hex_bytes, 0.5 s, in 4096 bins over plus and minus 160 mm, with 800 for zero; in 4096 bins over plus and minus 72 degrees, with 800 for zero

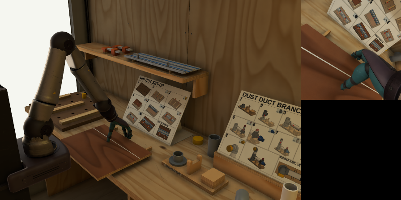R -175 766 1384, -10 99 -9, 74 14 66, 96, tips 15 -12 123, 21 106 124, 4 107 126, -13 107 122, -28 103 103. Base. Camera 811, 0 37 93, 100 1 0

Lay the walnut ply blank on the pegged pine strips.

7F97B945080080080001780080080080381C7EF8028107FE800800800800800800800800800
